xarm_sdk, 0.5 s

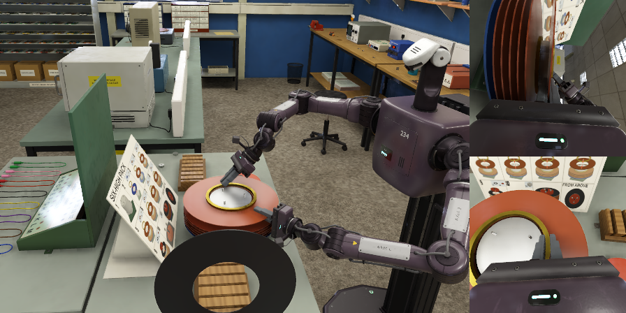R 663 -236 968, 71 -3 -71, -3 -100 1, 9. L 601 -49 948, 53 -85 0, -1 0 100, 2. Base. Camera 1022 968 1680, -28 -85 -44, -95 30 2
right.set_servo_cartesian([662.5, -236.0, 967.6, 179.6, -45.1, -1.4])
right.set_gripper_position(70)
left.set_servo_cartesian([601.1, -49.2, 947.8, 89.9, -0.3, 32.1])
left.set_gripper_position(13)
base.move(0.0, 0.0, 0.0)

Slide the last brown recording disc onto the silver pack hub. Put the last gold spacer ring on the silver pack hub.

right.set_servo_cartesian([662.5, -236.0, 967.2, 179.7, -45.2, -1.5])
right.set_gripper_position(185)
left.set_servo_cartesian([600.9, -49.3, 949.0, 89.1, -0.3, 32.1])
left.set_gripper_position(0)
